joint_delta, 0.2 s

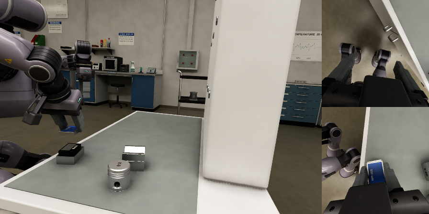R joints 51 131 -72 129 141 -53 -80, 238 -408 737, 30 49 -82, 85 -52 0, 39. L joints 95 -1 -78 94 -84 102 -84, 337 -57 784, 0 0 -100, 0 -100 0, 94. Torso joints 124. Camera 170 -989 906, 53 83 -18, 85 -53 5

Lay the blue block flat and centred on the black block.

R504504495502500495492490 L500500500500500500500500
